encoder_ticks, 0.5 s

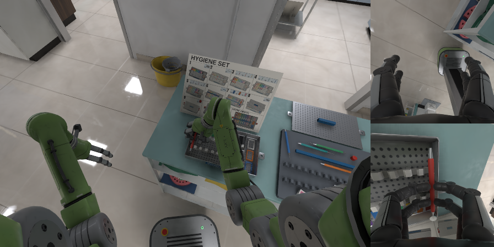R joints -6 -2 21 91 152 125 79, 492 -89 910, 12 28 -95, 37 88 31, 4, tips 18 -10 130, 18 10 131, -18 10 131, -18 -10 131. L joints 25 -37 76 73 61 -149 126, 381 335 987, 0 0 -100, 0 -100 0, 126, tips 18 74 147, 18 -74 147, -18 -74 147, -18 74 147. Torso joints 808. Base. Head -6 57. Camera 102 -6 1642, 54 -5 -84, -10 -100 0
1985,2023,2289,3084,3776,3475,2942,4,18,-10,130,18,10,131,-18,10,131,-18,-10,131,2327,1632,2914,2884,2740,354,3485,126,18,74,147,18,-74,147,-18,-74,147,-18,74,147,808,0,0,2048,1984,2700

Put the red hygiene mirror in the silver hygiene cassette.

1985,2035,2261,3060,3805,3425,2963,0,18,-6,128,18,4,128,-18,2,127,-18,-2,127,2327,1632,2914,2885,2740,354,3485,126,18,74,147,18,-74,147,-18,-74,147,-18,74,147,808,0,0,2048,1984,2700
